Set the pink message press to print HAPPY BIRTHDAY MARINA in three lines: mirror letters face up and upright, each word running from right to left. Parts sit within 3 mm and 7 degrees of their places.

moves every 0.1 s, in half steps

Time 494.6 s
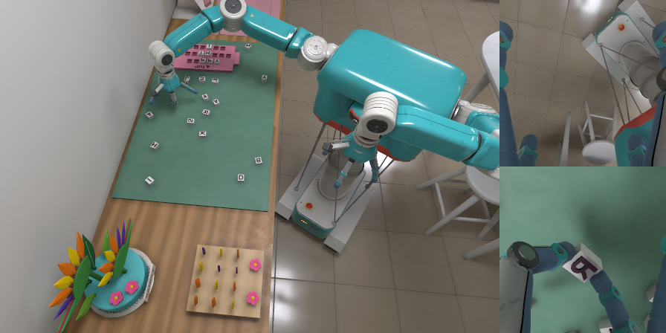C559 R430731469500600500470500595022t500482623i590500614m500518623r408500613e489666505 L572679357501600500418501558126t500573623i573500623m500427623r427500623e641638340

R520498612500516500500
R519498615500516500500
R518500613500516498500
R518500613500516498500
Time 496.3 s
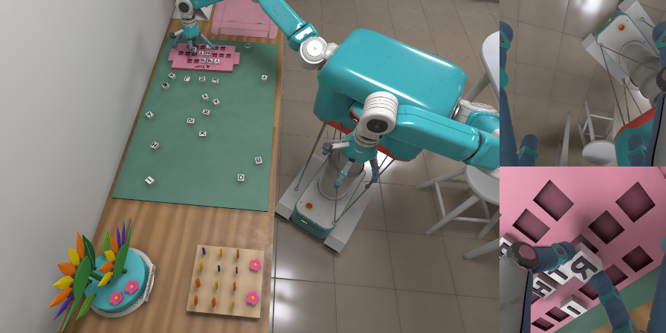C559 R443732543500600501506499600022t500482623i590500614m500518623r408500613e510656530 L572679357501600500418501558126t500573623i573500623m500427623r427500623e641637340

hold
hold
R502506501
R502512501498500500500
R502514500
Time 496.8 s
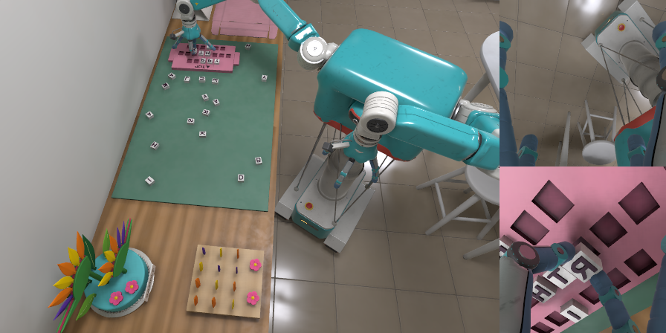C559 R443734543500600500506500600022t500482623i590500614m500518623r408500613e510657530 L572679357501600500418501558126t500573623i573500623m500427623r427500623e641637340

R502512500
R502510500
R500508502
hold
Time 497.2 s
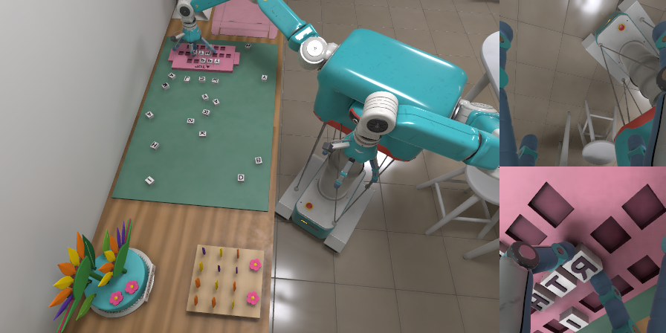C559 R443736543500600500506500600022t500482623i590500614m500518623r408500613e509657530 L572679357501600500418501558126t500573623i573500623m500427623r427500623e641637340

hold
hold
Rt500501500i501500499m500498499
Rt500500499i501500500m500499500r499500500
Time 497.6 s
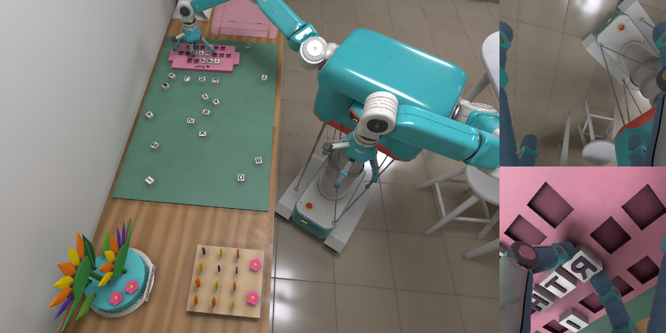C559 R443736543500600500506500600023t500482623i589500615m500518623r408500613e509657530 L572679357501600500418501558126t500573623i573500623m500427623r427500623e641637340

Rt500499500m500502500
Rt500497500i501500499m500503500
Rt500496500m500504500r500500501
Rt500497500
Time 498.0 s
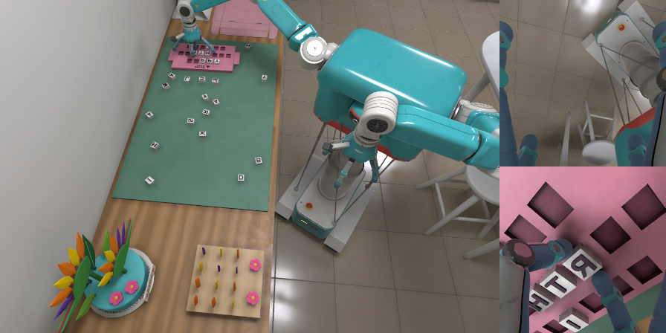C559 R443736543500600500506500600029t500478623i590500614m500521623r408500612e509657530 L572679357501600500418501558126t500573623i573500623m500427623r427500623e641637340

Ri504500497r498500498
Ri505500496r497500497
R500490500t500498500i505500496m500502500r497500497
R500474500r498500498
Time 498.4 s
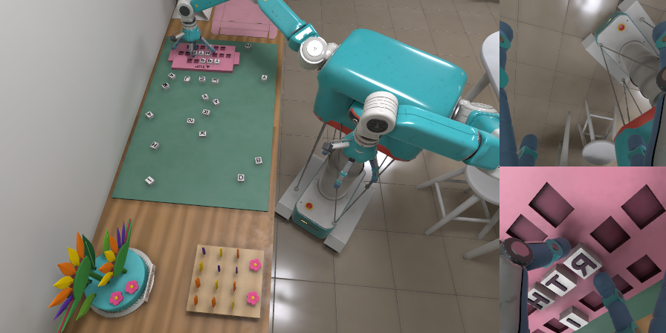C559 R443735543500600500506500600033t500477623i595500610m500523623r409500613e509657530 L572679357501600500418501558126t500573623i573500623m500427623r427500623e641637340

R496468493500494500500i502500498
R487476478500482500500
R471486455500464500500r496500497
R455494432500448500500i502500498
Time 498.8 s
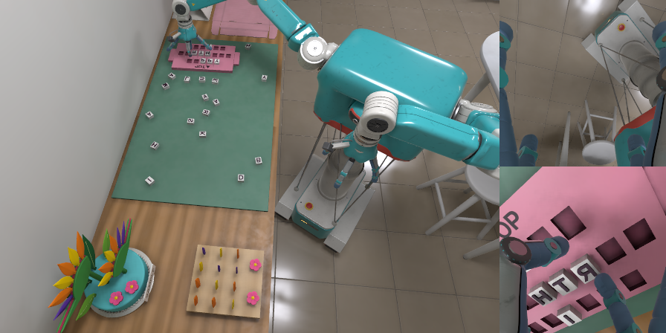C559 R438731536500600500487500599035t500476623i594500610m500524623r409500613e508657529 L572679357501600500418501558126t500573623i573500623m500427623r427500623e641637340

R446496416500436502500
R442498409500428502500r497500497
R442496411500430500500r497500497
R446498418500436500500r497500497
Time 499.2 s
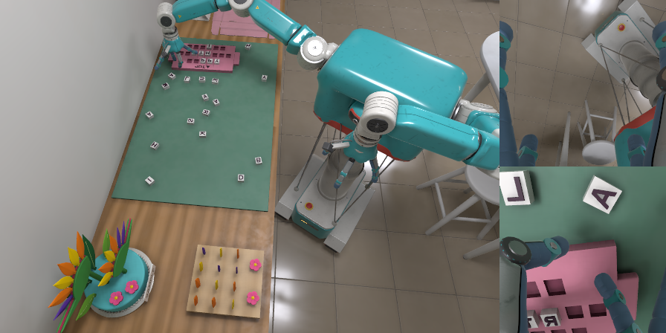C559 R426731517500600500440500580035t500476623i594500610m500524623r407500612e498662519 L572679357501600500418501558126t500573623i573500623m500427623r427500623e641637340

R458500434500448500500
R471504453500462502500
R483504473500476502500
R493500489
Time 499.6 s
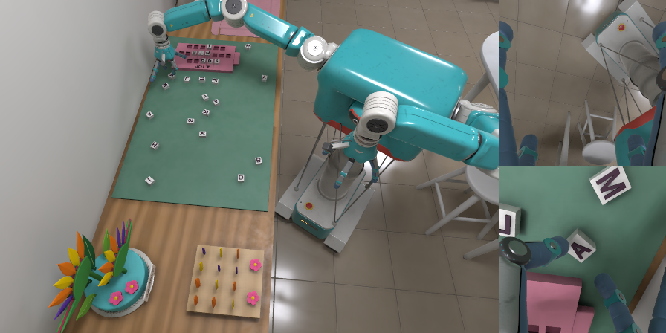C559 R420732508500600501422499562035t500476623i594500610m500524623r407500611e492667511 L572679357501600500418501558126t500573623i573500623m500427623r427500623e641637340

hold
hold
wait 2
R505514503498498499500
R507528504498496499500
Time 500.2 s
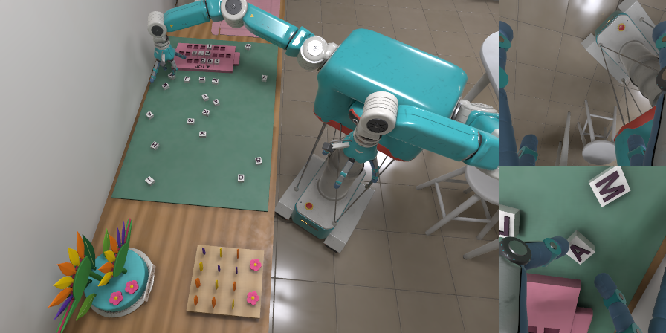C559 R420733508500600500422500562035t500476623i594500610m500524623r407500611e491667510 L572679357501600500418501558126t500573623i573500623m500427623r427500623e641637340

R505532505
R503526503t500504500i502500498m500495500
R502516501t500510500m500494500
Rt500505500m500494500
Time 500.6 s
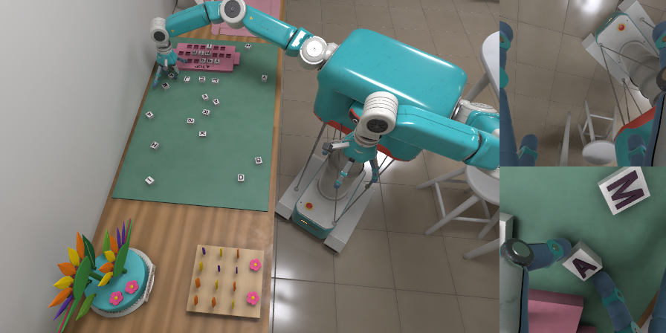C559 R421739508500600500421501561028t500480623i594500611m500521624r407500611e491669510 L572679357501600500418501558126t500573623i573500623m500427623r427500623e641637340

Rt500505500m500494500
Rt500502499m500497499
Rt500503499i501500499m500496498r498500498
Rt500503498i499500500r499500499
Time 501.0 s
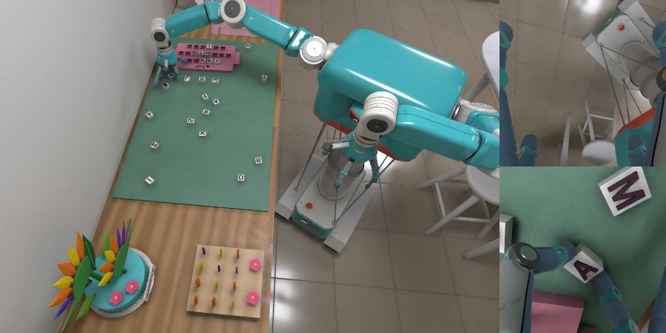C559 R421739508500600500421501561022t500483623i593500611m500518624r407500612e491669510 L572679357501600500418501558126t500573623i573500623m500427623r427500623e641637340

Rt500504499m500495498
Rr499500500
hold
hold
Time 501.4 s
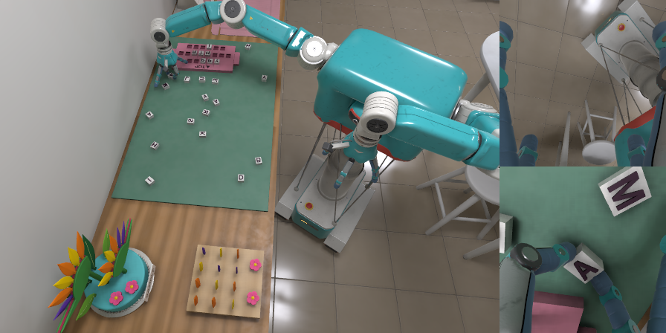C559 R421739508500600500421501561022t500483624i590500614m500518624r408500612e491669510 L572679357501600500418501558126t500573623i573500623m500427623r427500623e641637340

R500480500i503500498r501500501
R502462501500502500500r503500502
R513456511500512500500
R526462523500526502500r501500500
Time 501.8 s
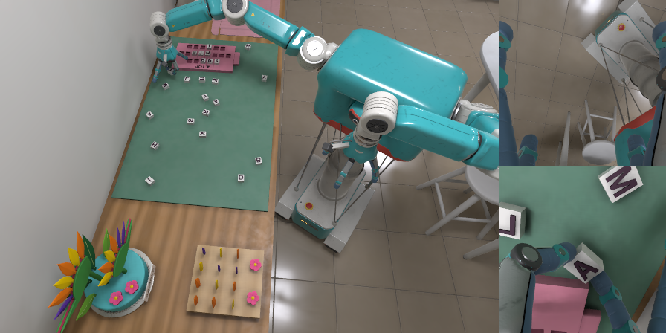C559 R422733509500600500423500564022t500483624i591500613m500518624r410500614e493666512 L572679357501600500418501558126t500573623i573500623m500427623r427500623e641637340

R542476539500546500500r501500500
R555490551500560500500
R563498557500570500500e555474559
R567498558500574498500e558478556
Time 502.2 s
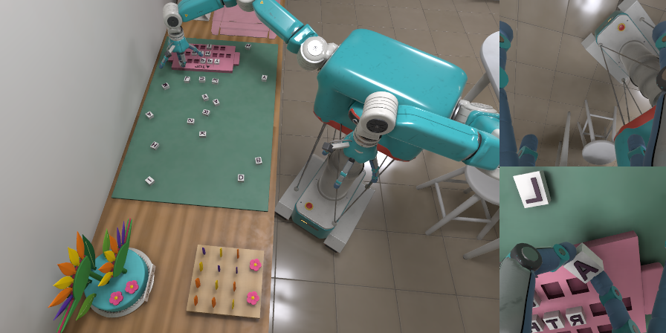C559 R435731520499600500462500593022t500483624i592500612m500518624r411500614e503660524 L572679357501600500418501558126t500573623i573500623m500427623r427500623e641637340

R562500555498570499500e554480547
R555500553500562498500e547480536
R542504538500546498500
R528506524500530500500
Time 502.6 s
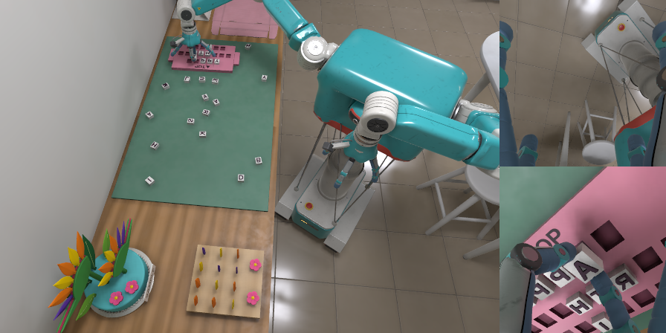C559 R445732530500600500502500600022t500483624i592500612m500518624r411500614e513656532 L572679357501600500418501558126t500573623i573500623m500427623r427500623e641637340

R515504513500516500500
hold
hold
hold
R498504499
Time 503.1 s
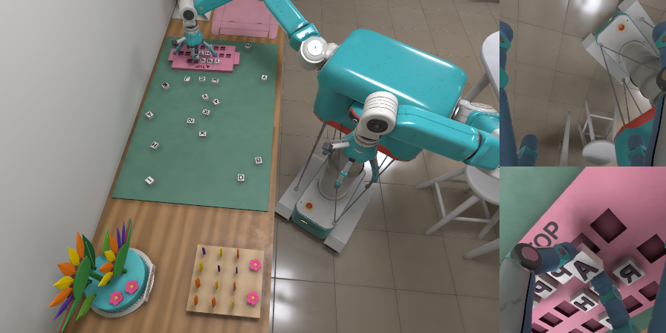C559 R446732531500600500506500600022t500483624i592500612m500518624r411500614e514655533 L572679357501600500418501558126t500573623i573500623m500427623r427500623e641637340

R498512499
R500514498
R502512500
R502508500
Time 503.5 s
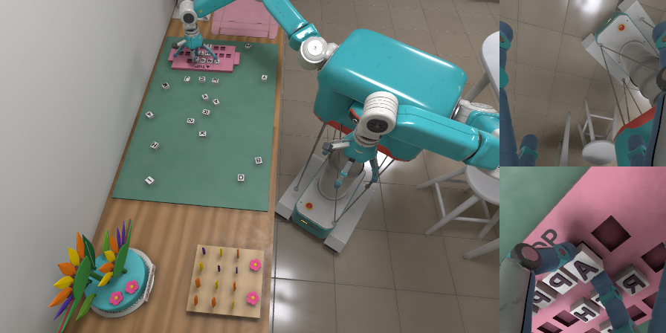C559 R446735530500600500506500600022t500483624i592500612m500518624r411500614e513656532 L572679357501600500418501558126t500573623i573500623m500427623r427500623e641637340

R500506502
R500504502
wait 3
Rt500502499m500498499
Rt500501500m500499500
Rt500498500m500502500
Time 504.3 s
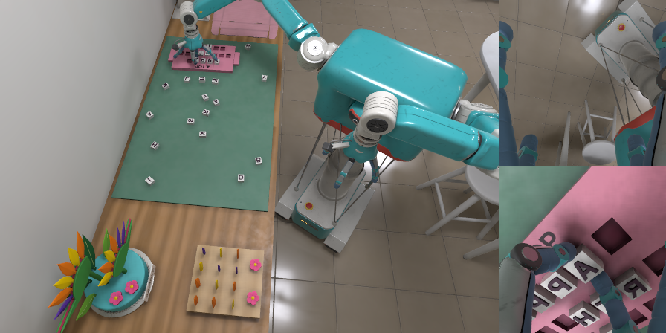C559 R446736530500600500506500600022t500483624i592500612m500519624r411500614e513656532 L572679357501600500418501558126t500573623i573500623m500427623r427500623e641637340

Rt500497500m500503500
Rt500496500m500504500
Rt500495500m500503500r499500499
Ri502500498r496500497
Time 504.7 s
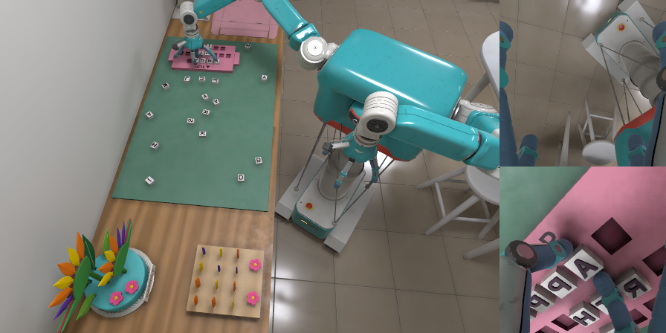C559 R446736530500600500506500600030t500479624i592500612m500523624r411500614e513656532 L572679357501600500418501558126t500573623i573500623m500427623r427500623e641637340

Rt500499499i503500497m500500499r494500496
Rr494500496
hold
R500488500t500498500m500501500
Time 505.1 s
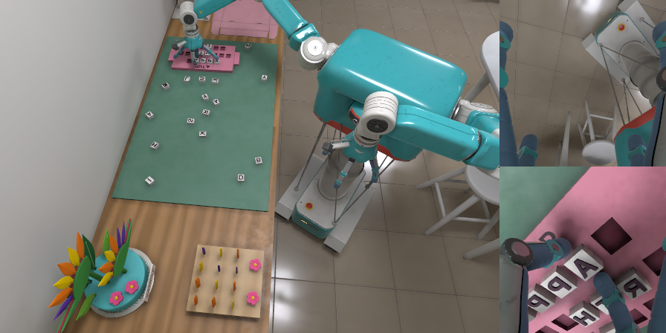C559 R446736530500600500506500600031t500478623i591500613m500522623r405500610e513656532 L572679357501600500418501558126t500573623i573500623m500427623r427500623e641637340

R500474500t500498500r499500499
R504468491500494500500m500502500
R508474472500484500500
R513484442500470500500m500501500
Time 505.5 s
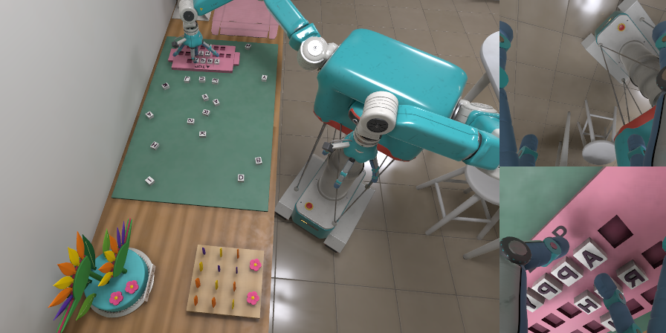C559 R447731527500600500501500600035t500476623i591500613m500524623r404500609e514655533 L572679357501600500418501558126t500573623i573500623m500427623r427500623e641637340

R518494412500456500500
R524496390500444500500
R528496381500438500500
R529498378500438500500e481512490
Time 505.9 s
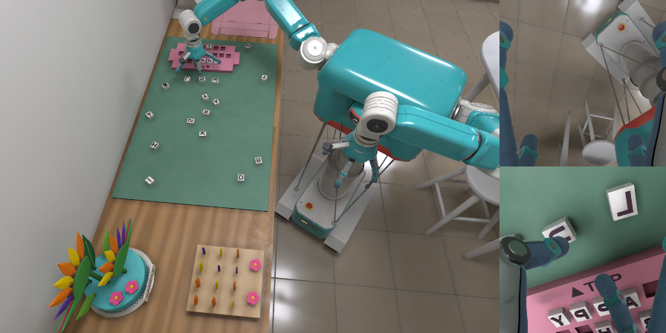C559 R451731505500600500462500593035t500476623i591500613m500524623r404500608e513654532 L572679357501600500418501558126t500573623i573500623m500427623r427500623e641637340

R527498377498438500500
R526496375498438500500
R527496377500438500500
R526496383500440500500
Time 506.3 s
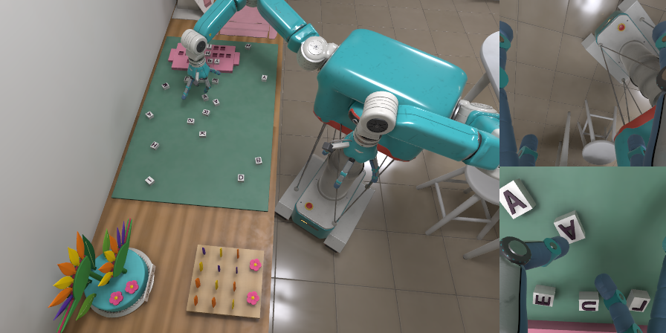C559 R457731478500600500425500566035t500476623i591500613m500524623r404500608e506657526 L572679357501600500418501558126t500573623i573500623m500427623r427500623e641637340

R525498394500444500500
R521500413498454500500
R514504437498468500500
R508504463498482500500
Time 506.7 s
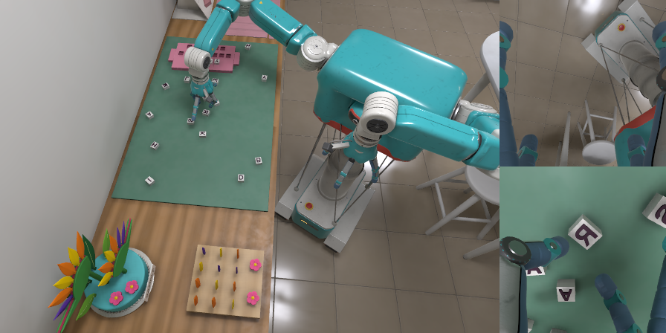C559 R461732459500600500407500536035t500476623i591500613m500524623r404500608e498660518 L572679357501600500418501558126t500573623i573500623m500427623r427500623e641637340

R505500486500492500500
hold
hold
hold
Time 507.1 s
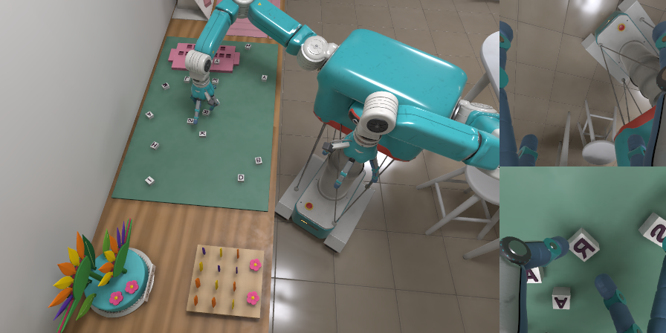C559 R461732457500600500406500533035t500476623i591500613m500524623r404500608e497661517 L572679357501600500418501558126t500573623i573500623m500427623r427500623e641637340

R500514500498502500500
R500530500
R500534502
R500528502t500504500i505500496m500496500
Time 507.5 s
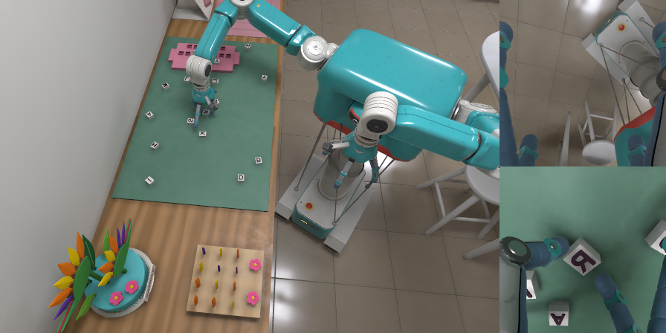C559 R461738457500600500406500534035t500476623i591500613m500524623r404500608e496661516 L572679357501600500418501558126t500573623i573500623m500427623r427500623e641637340

R500516502t500509500m500491500
Rt500503499i503500497m500496499r502500502
Rt500502500i502500498m500498500r499500500
Rm500499500
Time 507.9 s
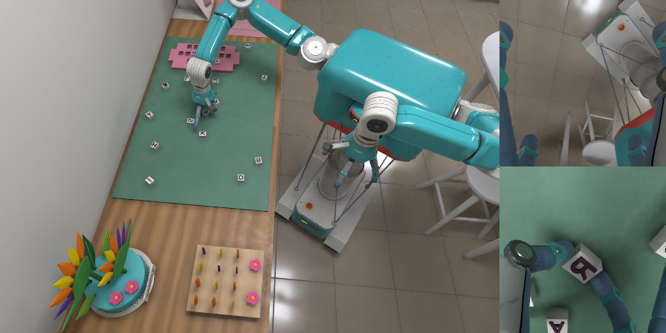C559 R461740457500600500406500534025t500481623i593500611m500519623r403500608e496662515 L572679357501600500418501558126t500573623i573500623m500427623r427500623e641637340

Rt500503499i502500499m500496499r501500501
Ri501500499r503500502
Rt500501500i503500497m500499500r499500499
Rt500502500i500500499m500497499r500500499
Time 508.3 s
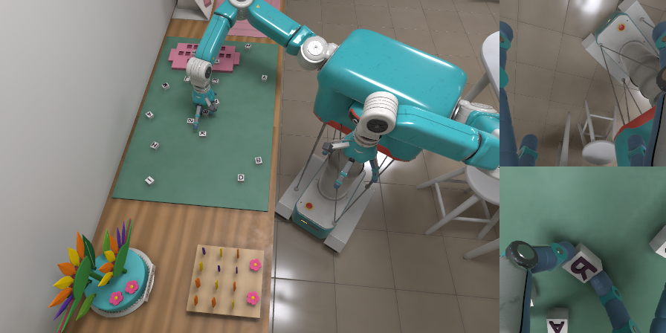C559 R461739457500600500406500534023t500482623i595500610m500518623r405500610e496662515 L572679357501600500418501558126t500573623i573500623m500427623r427500623e641637340

Ri498500502r502500502
Ri496500503m500496498r504500503
R502494500r504500503
R502478500t500503499i497500502
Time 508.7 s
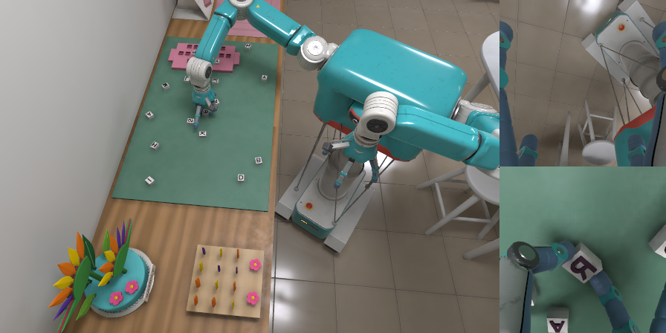C559 R461739457500600500406500534022t500482623i591500613m500518623r409500613e496662515 L572679357501600500418501558126t500573623i573500623m500427623r427500623e641637340

R501462504500502500500i498500502m500497499r502500502
R499458523500508500500
R498462544500516500500
R494476573500526500500m500496499r501500500
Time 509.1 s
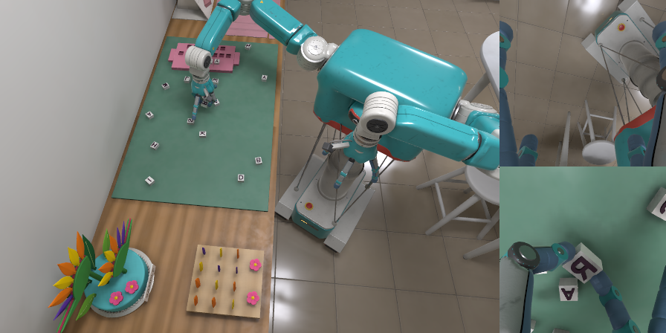C559 R461732461500600500408500539022t500483623i590500614m500518623r410500614e499659519 L572679357501600500418501558126t500573623i573500623m500427623r427500623e641637340

R490490599500536500500i501500499r498500499
R488498616500544500500r499500499e550484548
R487498620500546498500r501500500e552488545
R487498620500546498500i499500500e548488538
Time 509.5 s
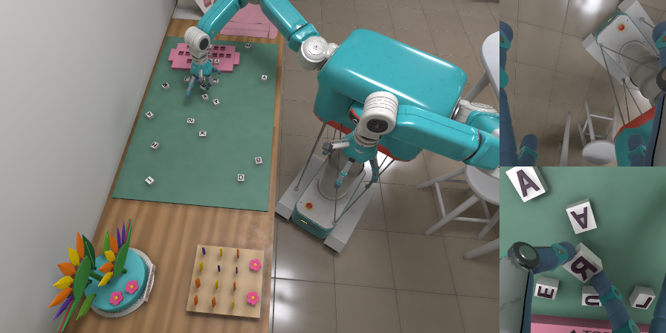C559 R458731488500600499427501568022t500483623i591500613m500518623r411500614e510656530 L572679357501600500418501558126t500573623i573500623m500427623r427500623e641637340

R489500622502546500500e544488531
R487500622502546500500
R487498622500546500500
R487498620500546500500
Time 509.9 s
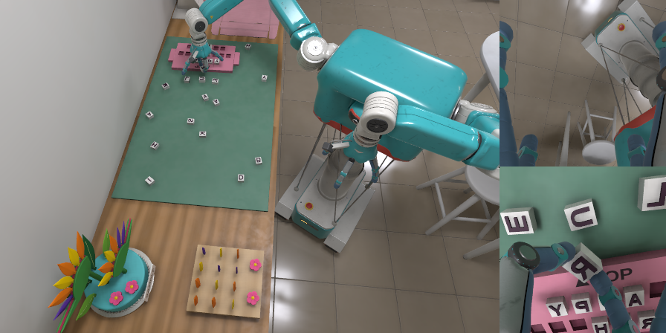C559 R456731514500600500455500589022t500483623i589500614m500518623r412500614e519653535 L572679357501600500418501558126t500573623i573500623m500427623r427500623e641637340

R487498620502546500500
R487498622502546500500e511506510
R487498620500544502500
R489500609500540502500
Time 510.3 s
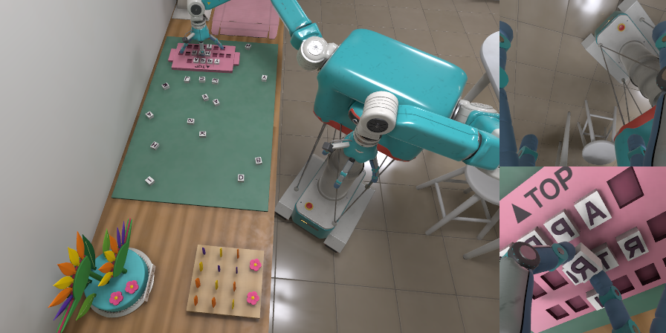C559 R453731540500600500487500599022t500483623i589500614m500518623r412500614e521654537 L572679357501600500418501558126t500573623i573500623m500427623r427500623e641637340

R490500597502536500500
R493502574502528500500
R495506550500520500500
R498504525
